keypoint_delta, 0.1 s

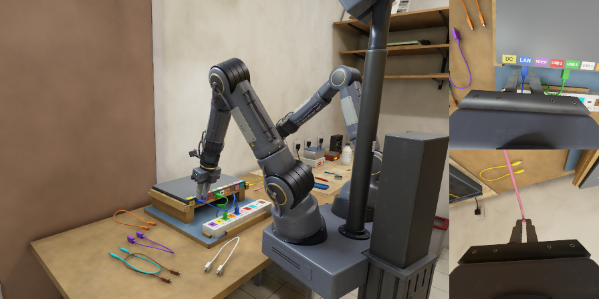R 206 282 1457, -44 58 69, -84 -1 -54, 8. L -80 411 1062, -19 97 17, 69 1 73, 23. Base. Camera 543, 0 21 98, 100 -2 0

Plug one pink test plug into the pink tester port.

R493442504481497489497498497 L492463507510499510491499493 B500500500
